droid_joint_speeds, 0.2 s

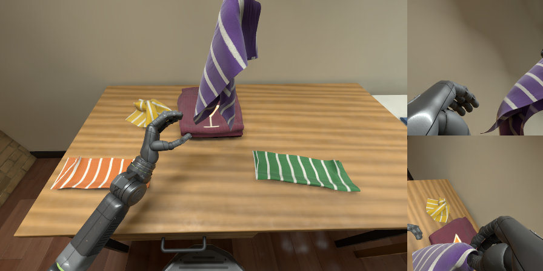R joints 144 29 -96 85 114 -80 32, 460 -62 1321, 0 0 -100, 88 48 0, 0, tips 17 43 124, 21 59 124, 4 53 126, -12 51 122, -28 53 109. L joints 2 26 -23 122 23 7 72, 445 61 1035, 35 -92 15, -78 -38 -50, 50, tips 15 -14 125, 21 -79 125, 4 -79 125, -12 -79 122, -28 -82 109. Torso joints 285. Base. Head 0 46. Camera 120 0 1374, 65 0 -76, 0 -100 0

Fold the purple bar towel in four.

[0.00, 0.00, 0.00, 0.00, 0.00, 0.00, 0.00, 1.00, 0.000, 0.000, 0.000, 0.000, 0.000, 0.000, 0.000, 0.000, 0.000, 0.000, 0.000, 0.000, 0.000, 0.000, 0.000, 0.07, -0.12, -0.05, -0.03, -0.04, -0.08, -0.05, 0.48, 0.000, 0.000, 0.000, 0.000, 0.000, 0.000, 0.000, 0.000, 0.000, 0.000, 0.000, 0.000, 0.000, 0.000, 0.000, 0.000, 0.000, 0.000, 0.00, 0.00, 0.00]
